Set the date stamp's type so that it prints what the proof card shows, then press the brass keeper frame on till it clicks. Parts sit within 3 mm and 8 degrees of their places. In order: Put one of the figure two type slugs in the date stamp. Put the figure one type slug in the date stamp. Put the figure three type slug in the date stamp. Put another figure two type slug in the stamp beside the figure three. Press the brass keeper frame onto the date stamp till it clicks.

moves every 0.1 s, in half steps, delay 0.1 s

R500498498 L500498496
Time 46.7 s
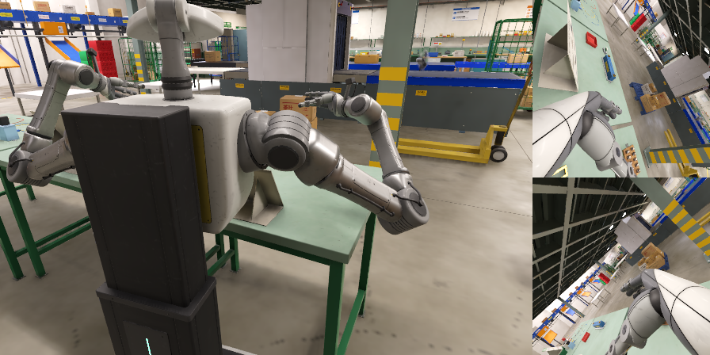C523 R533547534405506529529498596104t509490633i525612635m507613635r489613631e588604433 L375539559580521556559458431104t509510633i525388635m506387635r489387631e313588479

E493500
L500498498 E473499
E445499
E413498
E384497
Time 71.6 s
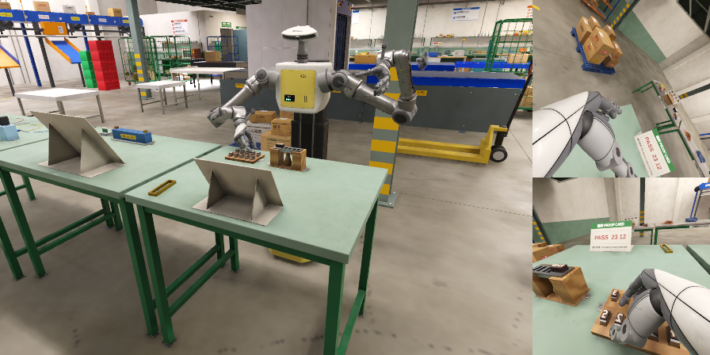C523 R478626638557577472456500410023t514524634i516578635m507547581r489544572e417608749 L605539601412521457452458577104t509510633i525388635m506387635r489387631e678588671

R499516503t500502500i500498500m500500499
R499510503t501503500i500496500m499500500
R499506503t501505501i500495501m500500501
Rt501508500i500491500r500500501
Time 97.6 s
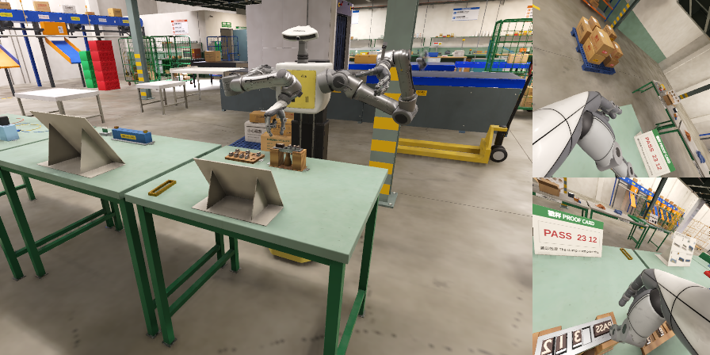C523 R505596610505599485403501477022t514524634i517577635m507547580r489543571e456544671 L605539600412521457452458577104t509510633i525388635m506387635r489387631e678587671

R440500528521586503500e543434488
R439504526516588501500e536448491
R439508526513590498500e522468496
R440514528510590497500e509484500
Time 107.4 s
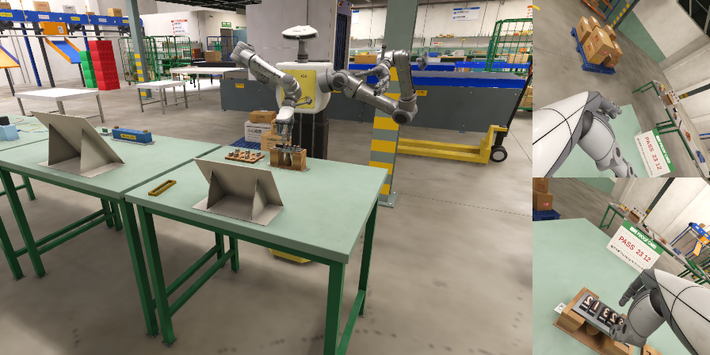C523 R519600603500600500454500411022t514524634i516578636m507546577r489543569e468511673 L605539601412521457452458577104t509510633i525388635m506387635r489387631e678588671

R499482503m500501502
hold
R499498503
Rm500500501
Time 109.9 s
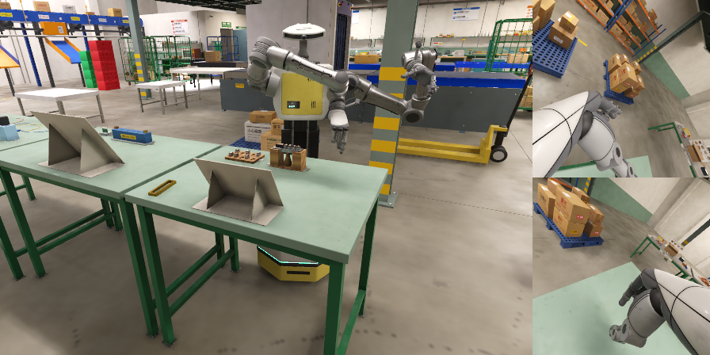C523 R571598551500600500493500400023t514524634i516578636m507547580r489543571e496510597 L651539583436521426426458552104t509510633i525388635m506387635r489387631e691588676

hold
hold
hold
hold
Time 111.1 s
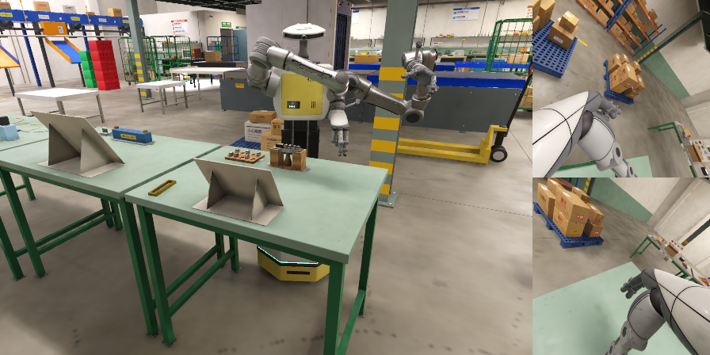C523 R571598552500600500493500400104t509490633i525612635m507610636r489543571e496510597 L651539583436521426426458552104t509510633i525388635m506387635r489387631e691588676

hold
R488498503t501505501i500496501m500498500
R476498502t501508501i500493501m500494500
R452498499500504500500t502511501i500490500m500491500
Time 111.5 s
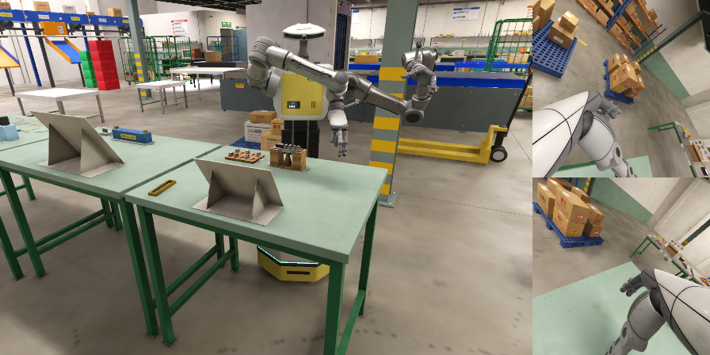C523 R569597552500600500492500400098t509495634i525608636m507610636r489543571e494509597 L651539583436521426426458552104t509510633i525388635m506387635r489387631e691588676

R430498498500508500500t502511500i500490500m500489500
R408498498500516500500t502510500i500491500m500489500
R396498499500524500500t502509500i500490500m500489500
R390498497500530500500t502510500i500490500m500489500
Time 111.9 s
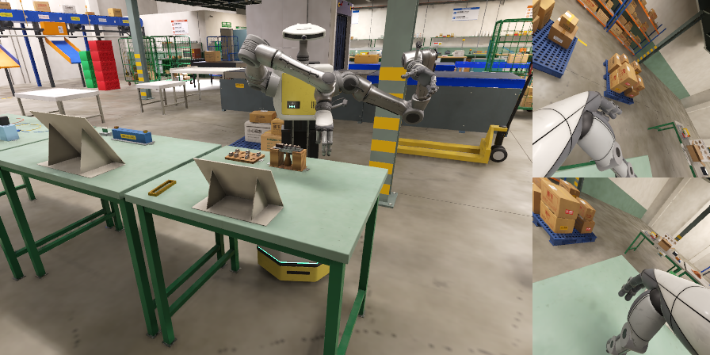C523 R551597551501600499481500402071t512508634i525595636m507595636r489543571e481507598 L651539583436521426426458552104t509510633i525388635m506387635r489387631e691588676

R388500497502534502500t501504500i500491500m500494500
R388500497502536502500t500503500i500497500m500495500
R387498495500538502500t500499500i500501500m500499500
R388498497500538500500t500505499i500499499m500497499e447492515
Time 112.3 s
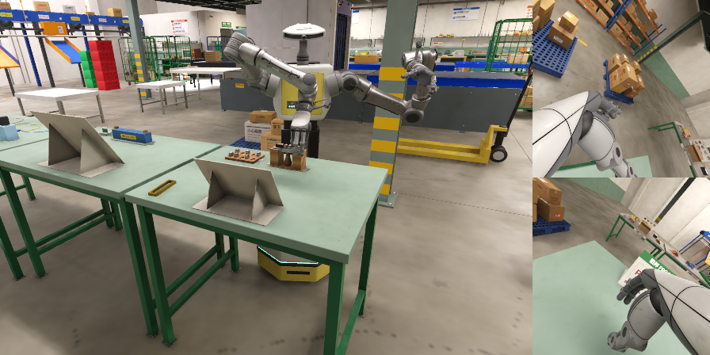C523 R527597549501600499457500410059t512513634i525588636m507588636r489543571e467505600 L651539583436521426426458552104t509510633i525388635m506387635r489387631e691588676

R388500497502536500500t500501500m500498500
R388498497502536502500t500501500i500499500m500499500
R385498495500536502500t500507500i500497500m500496500r500500499
R387498495500536502500t500501500i500499500m500499500r500500501
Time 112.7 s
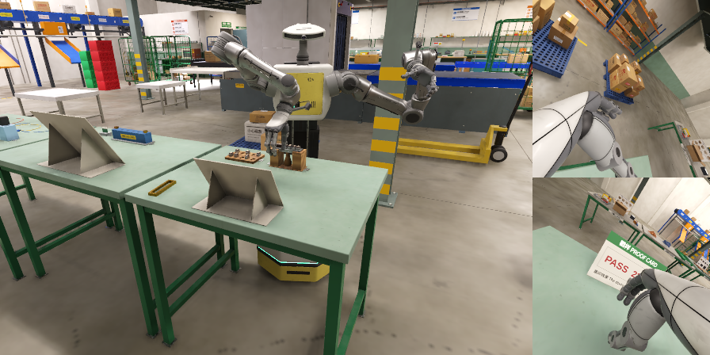C523 R503597548501600500434500425054t513516634i525586635m507586635r489543571e453504605 L651539583436521426426458552104t509510633i525388635m506387635r489387631e691588676

R390500497500536502500r500500501
R390498497500536502500
R388500497500536500500e455506521
R388506497500536500500
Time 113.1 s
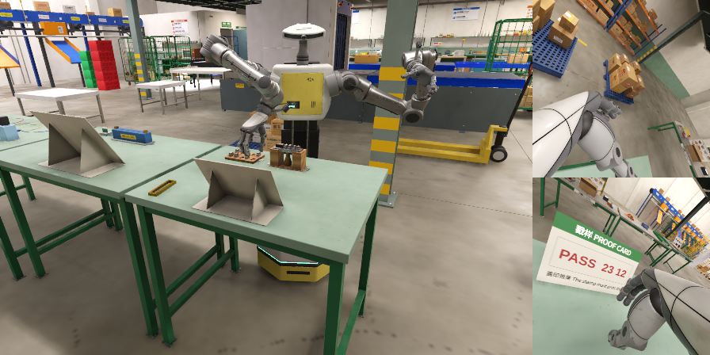C523 R480598547501600500417501445053t513516634i525585635m507585635r489543572e442505610 L651539583436521426426458552104t509510633i525388635m506387635r489387631e691588676

R390512497500536502500
R390518497500536502500
R392522497500536500500
R392524497500536500500
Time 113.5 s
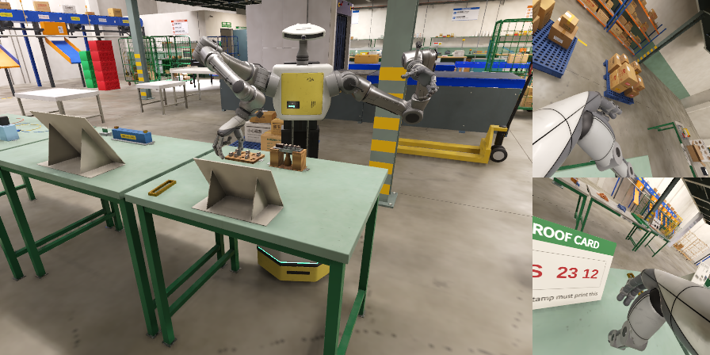C523 R456601546501600500405501469053t513516634i525585635m507585635r489543572e433509614 L651539583436521426426458552104t509510633i525388635m506387635r489387631e691588676

R392526497500536502500
R392526497500536502500e480528503
R392524497498536500500e482528503
R394524497498534500500
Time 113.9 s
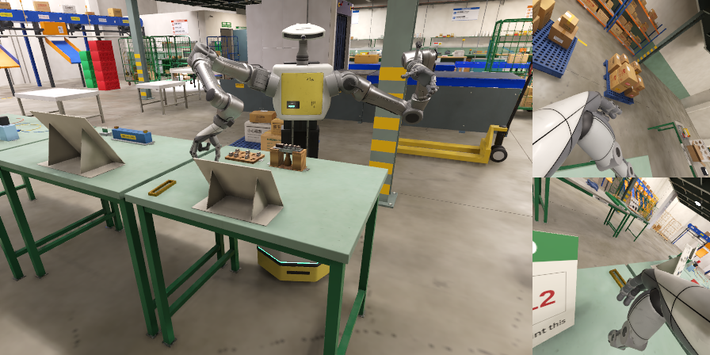C523 R433607545501600500400501496053t513516634i525585635m507585635r489543572e427515616 L651539583436521426426458552104t509510633i525388635m506387635r489387631e691588676

R392524497500534502500
R392524497500536502500
R394526497498534500500
R398526497498526500500
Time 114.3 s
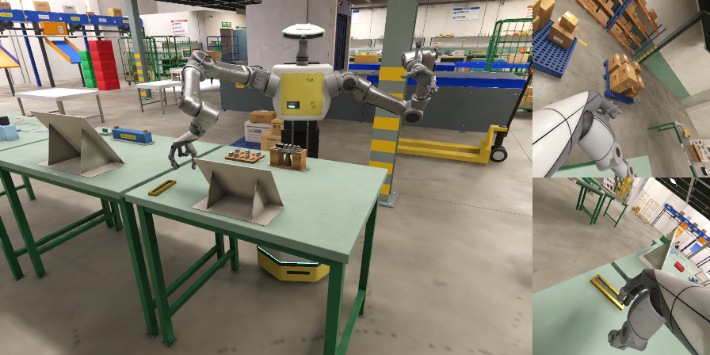C523 R410613544501600500402501522053t513516634i525585635m507585635r489543572e424524615 L651539583436521426426458552104t509510633i525388635m506387635r489387631e691588676

R406526498498518502500
R426524501498512502500
R450524501
R472522500
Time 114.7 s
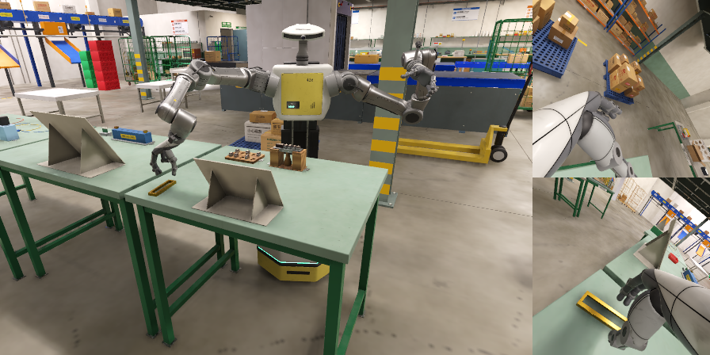C523 R394619543501600500405501532053t513516634i525585635m507585635r489543572e422532615 L651539583436521426426458552104t509510633i525388635m506387635r489387631e691588676

R486518499500500502500
R492514503
R496510502
hold
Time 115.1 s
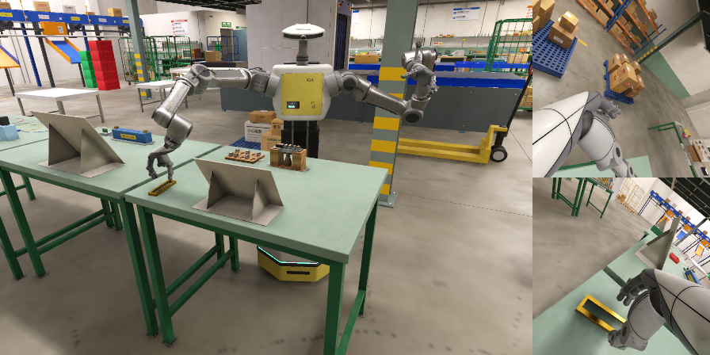C523 R391622543500600501405500532053t513516634i525585635m507585635r489543572e423535614 L651539583436521426426458552104t509510633i525388635m506387635r489387631e691588676

hold
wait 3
R502498502
hold
hold
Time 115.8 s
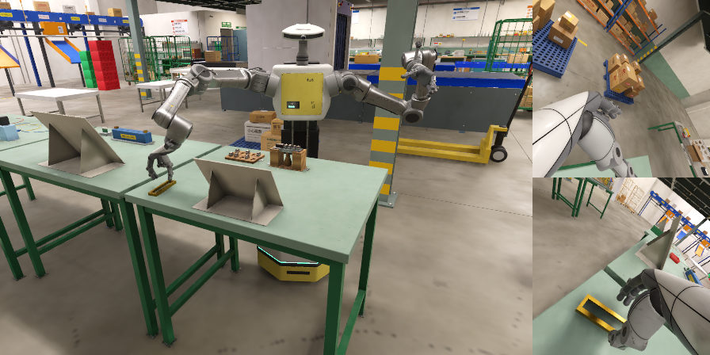C523 R392622543500600500405500532053t513516634i525585635m507585635r489543572e423535614 L651539583436521426426458552104t509510633i525388635m506387635r489387631e691588676

hold
R498510502498498500500
R496522500t500502500i500499500m500499500
R494528500t500504500m500498500r500500499
R496530500t501510499i500495500m500495499r500500497
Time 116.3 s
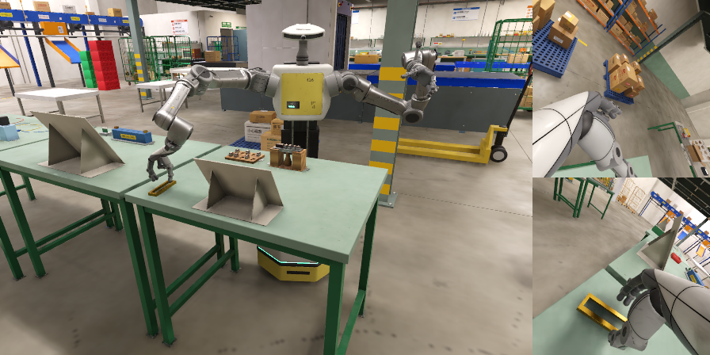C523 R391626542500600500405500531052t513517634i525585635m507585635r489543572e423538613 L651539583436521426426458552104t509510633i525388635m506387635r489387631e691588676

R500528502t500502500i500498500m500498500r500500499
R500522502t500503500i500498500m500498500
R500514502t500511498i500494499m500494499r500500499
R500510504t500501500i500497500m500498500r500500501
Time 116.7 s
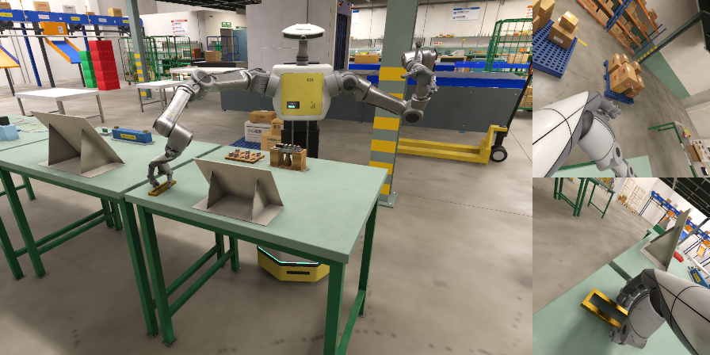C523 R391631542500600500405500531043t514523634i525582635m507581635r489543570e424542612 L651539583436521426426458552104t509510633i525388635m506387635r489387631e691588676

Rt499497501i500495501m500496501
Rt500502500i500499500m500499500
Rt501515497i500495499m500494498r500500498
Rt502526493i499490497m500490496r500500497
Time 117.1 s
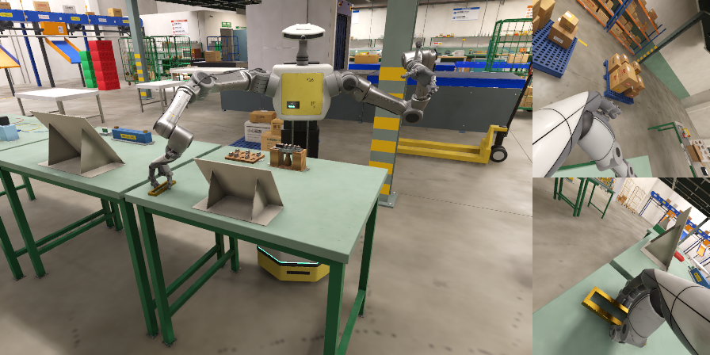C523 R391632542500600499405500531037t514525634i525578635m507577635r489543571e424542612 L651539583436521426426458552104t509510633i525388635m506387635r489387631e691588676

Rt502526492i499488497m500489496r500500497
Rt502526492i499486497m500487496r500500497
Rt502525492r500500497
R500500502t502525492r500500497
